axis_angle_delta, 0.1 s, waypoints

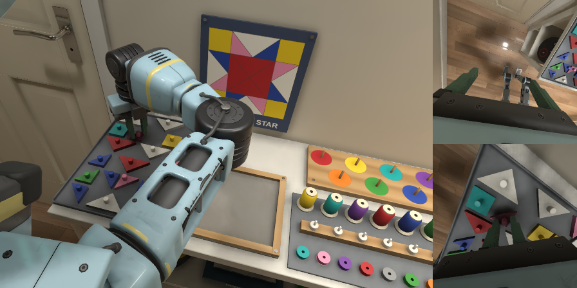R 588 -120 29, 0 1 -100, 63 -77 -1, 23. L 421 223 241, 0 0 -100, 0 -100 0, 110. Camera 29 -382 579, 71 6 -70, 14 -99 6

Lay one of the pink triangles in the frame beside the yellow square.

right rotation: 0.89 -0.41 0.22 0.3; gripper: 0.0
left position: 0.0 0.0 0.0
